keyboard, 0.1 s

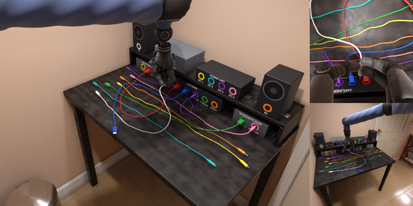R 60 689 1077, 7 100 -3, -52 6 86, 0, tips 0 -14 159, 15 6 160, -15 11 160. Base. Camera 775, 1 60 80, 100 -1 0

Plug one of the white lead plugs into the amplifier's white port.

> a5 f10 w17 q3 x1
